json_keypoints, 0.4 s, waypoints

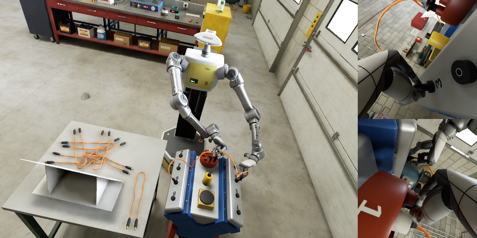R 705 203 103, 94 -33 -13, 34 94 9, 1, tips 17 38 133, 18 62 133, 7 49 68, -11 46 60. L 788 382 34, 71 -14 -70, -41 72 -56, 1, tips 16 -38 134, 17 -62 135, 7 -48 68, -11 -47 60. Base. Camera 1635 -87 1200, -75 -1 -66, -14 98 14
{"right": {"points": [592.5, 242.3, 118.6, 701.2, 193.3, 101.6, 708.4, 213.2, 103.6], "thumb": [16.5, 37.6, 133.0], "index": [17.8, 61.5, 133.5], "middle": [7.1, 48.7, 67.6], "ring": [-10.8, 46.2, 60.1]}, "left": {"points": [703.6, 398.9, 117.1, 783.9, 390.1, 27.7, 792.7, 374.7, 39.7], "thumb": [16.4, -37.8, 134.2], "index": [17.1, -62.4, 135.5], "middle": [6.9, -48.4, 67.7], "ring": [-10.7, -47.1, 60.2]}, "base": [0.0, 0.0, 0.000]}

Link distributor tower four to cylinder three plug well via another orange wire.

{"right": {"points": [594.6, 242.4, 121.9, 703.4, 194.0, 103.7, 710.2, 213.0, 105.5], "thumb": [20.5, 70.3, 118.0], "index": [22.6, 35.1, 120.1], "middle": [7.1, 47.9, 68.3], "ring": [-10.8, 45.1, 61.1]}, "left": {"points": [705.1, 401.2, 118.9, 785.7, 392.1, 29.8, 794.3, 377.2, 41.6], "thumb": [20.5, -73.9, 117.1], "index": [24.4, -27.3, 116.5], "middle": [6.8, -47.4, 69.1], "ring": [-10.7, -46.3, 60.5]}, "base": [-0.1, 0.2, 0.000]}
